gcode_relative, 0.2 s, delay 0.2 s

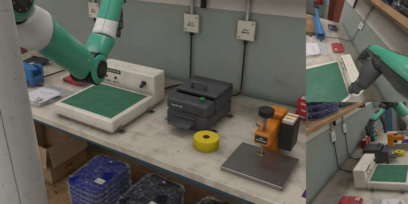R 676 -301 352, 0 0 -100, 100 -6 0, 103, tips 22 -4 153, 30 119 155, 6 120 154. Camera -818 -186 729, 89 -15 -43, -18 -98 -2

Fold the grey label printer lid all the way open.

G91 G1 X-24.6 Y-37.8 Z-9.2 A0.2 B-0.1 C-5.9 S68.7
M100 (thumb) 0.0 7.9 0.0
M100 (index) 0.0 -6.5 0.0
M100 (middle) 0.0 -6.8 0.0
